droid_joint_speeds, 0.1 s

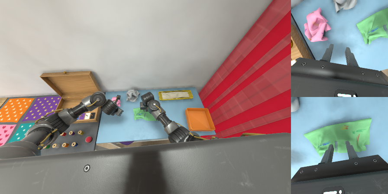R joints 16 -7 -29 76 3 -91 28, 479 -50 69, 4 0 -100, -3 -100 0, 39. L joints 38 29 -62 101 -76 -59 98, 471 181 126, 34 -3 -94, -60 -78 -19, 39. Torso joints 916. Base. Head -5 57. Camera 119 -6 838, 54 -5 -84, -9 -100 0

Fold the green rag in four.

[0.12, -0.11, 0.07, -0.60, 0.02, 0.29, 0.02, 0.64, 0.24, 0.08, -0.19, -0.10, -0.04, 0.34, 0.38, 0.65, -0.004, 0.000, 0.000, 0.00, 0.00, 0.00]
